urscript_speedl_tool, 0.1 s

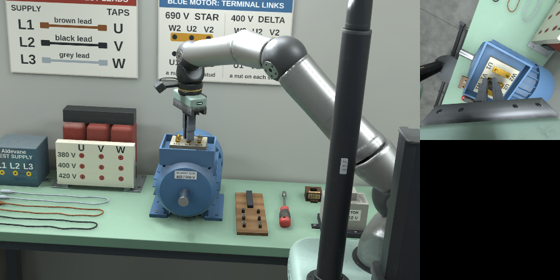R -39 557 1599, 0 100 0, -48 0 88, 9. Camera 800, 1 34 94, 100 -4 0

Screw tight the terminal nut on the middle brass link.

speedl(in_tool([0.000, 0.000, 0.000, 0.00, 0.00, 2.16]), a=5)
rq_move(255)
